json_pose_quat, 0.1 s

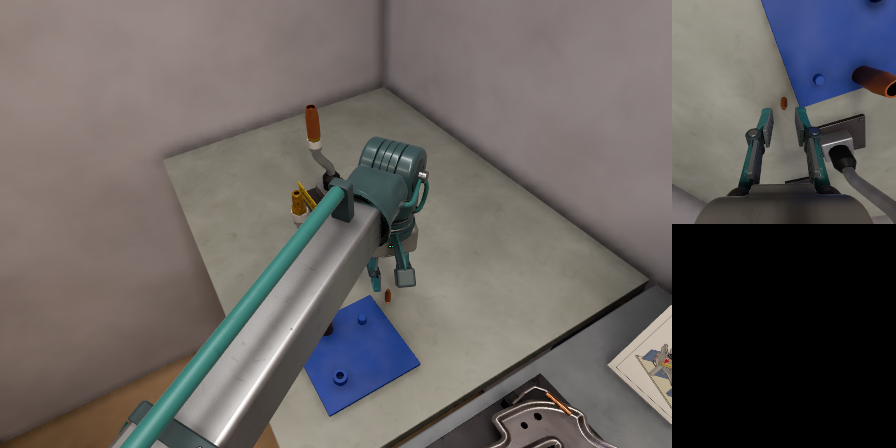R 110 -948 62, 0 0 -100, 75 66 0, 28. Base. Camera -78 -559 623, 42 -57 -71, -84 -53 -7
{"arm": {"position": [0.110, -0.948, 0.062], "rotation": [0.001, -0.410, -0.912, -0.001], "gripper": 0.028}, "base": [0.000, 0.000, 0.000]}

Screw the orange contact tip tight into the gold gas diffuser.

{"arm": {"position": [0.110, -0.947, 0.055], "rotation": [0.001, -0.408, -0.913, 0.000]}}
